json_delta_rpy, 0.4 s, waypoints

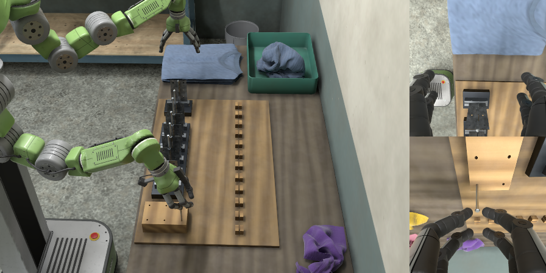R 624 -273 154, 42 0 -91, -1 100 0, 13, tips 18 -15 147, 18 15 147, -18 15 147, -18 -15 147. L 549 478 218, 0 7 -100, 100 0 0, 126, tips 19 74 146, 18 -74 147, -18 -74 146, -18 74 147. Base. Camera 751 -1300 1369, -4 73 -68, 100 5 -2

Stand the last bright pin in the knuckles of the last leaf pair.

{"right": {"position": {"x": -0.4, "y": -1.1, "z": -66.0}, "rotation": {"roll": 0.0, "pitch": -0.2, "yaw": 0.0}, "thumb": {"thumb_x": 0.0, "thumb_y": -0.1, "thumb_z": 0.0}, "index": {"index_x": 0.0, "index_y": 0.1, "index_z": 0.0}, "middle": {"middle_x": 0.0, "middle_y": 0.1, "middle_z": 0.0}, "ring": {"ring_x": 0.0, "ring_y": 0.6, "ring_z": 0.0}}, "left": {"position": {"x": 0.0, "y": 0.1, "z": 0.1}, "thumb": {"thumb_x": 0.0, "thumb_y": 0.2, "thumb_z": -0.1}, "index": {"index_x": 0.0, "index_y": 0.5, "index_z": -0.2}, "middle": {"middle_x": 0.0, "middle_y": 0.0, "middle_z": -0.2}, "ring": {"ring_x": 0.0, "ring_y": 0.0, "ring_z": -0.3}}, "base": {"forward": -0.2, "left": -0.1, "turn_left": 0.0}}
